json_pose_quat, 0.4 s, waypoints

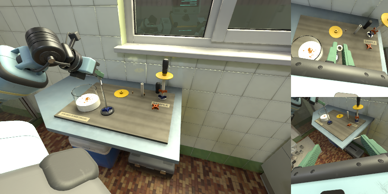R 434 -57 288, 22 89 -39, 98 -21 5, 110. L 440 512 216, 70 25 -67, 34 -94 0, 15. Base. Camera 215 58 432, 62 54 -58, 66 -75 0
{"right": {"position": [0.434, -0.057, 0.288], "rotation": [0.330, -0.643, -0.533, -0.440], "gripper": 0.110}, "left": {"position": [0.440, 0.512, 0.216], "rotation": [0.069, -0.900, -0.158, -0.400], "gripper": 0.015}, "base": [0.000, 0.000, 0.000]}

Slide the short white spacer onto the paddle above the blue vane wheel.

{"left": {"position": [0.440, 0.512, 0.206], "rotation": [0.070, -0.900, -0.158, -0.400], "gripper": 0.014}}
